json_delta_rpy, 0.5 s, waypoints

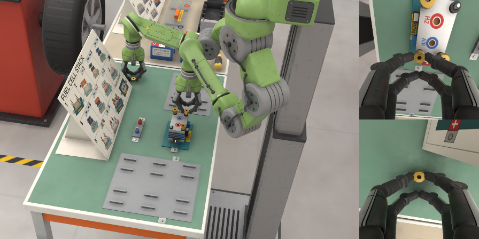R 511 -242 14, 0 1 -100, 97 26 1, 15, tips 18 -15 147, 18 16 147, -18 6 143, -18 -7 143. L 251 2 94, 0 0 -100, 99 11 0, 14, tips 18 15 146, 18 -15 146, -18 -5 143, -18 6 143. Base. Camera 117 1385 1296, 8 -73 -67, -99 -16 5

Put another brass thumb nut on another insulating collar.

{"right": {"position": {"x": 0.1, "y": -0.7, "z": -0.5}, "rotation": {"roll": 0.0, "pitch": 0.6, "yaw": 0.0}, "grip": 0.00, "thumb": {"thumb_x": 0.0, "thumb_y": 9.3, "thumb_z": -4.0}, "index": {"index_x": 0.0, "index_y": -13.9, "index_z": -4.9}, "middle": {"middle_x": 0.0, "middle_y": -2.5, "middle_z": -1.1}, "ring": {"ring_x": 0.0, "ring_y": 2.2, "ring_z": -1.0}}, "left": {"position": {"x": -17.7, "y": 9.3, "z": 0.0}, "rotation": {"roll": -0.2, "pitch": -0.3, "yaw": -65.4}, "grip": 0.00, "thumb": {"thumb_x": 0.0, "thumb_y": -12.8, "thumb_z": -4.9}, "index": {"index_x": 0.0, "index_y": 19.0, "index_z": -8.0}, "middle": {"middle_x": 0.0, "middle_y": 8.9, "middle_z": -3.9}, "ring": {"ring_x": 0.0, "ring_y": -9.0, "ring_z": -4.0}}, "base": {"forward": -0.1, "left": 0.0, "turn_left": 0.0}}
